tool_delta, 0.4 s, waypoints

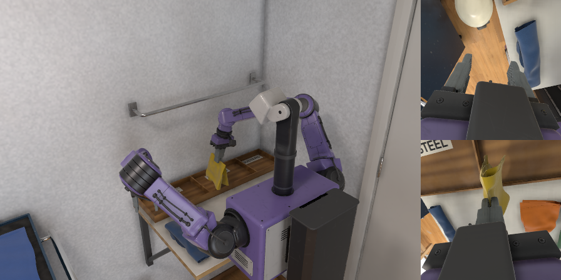R 10 815 1414, -21 98 0, 80 17 57, 4. L -273 851 1118, 1 100 -1, 100 -1 9, 64. Base. Camera 1001, -1 45 89, 100 3 0

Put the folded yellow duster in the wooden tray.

R497499497500501500496 L497501498500500500500 B510500500
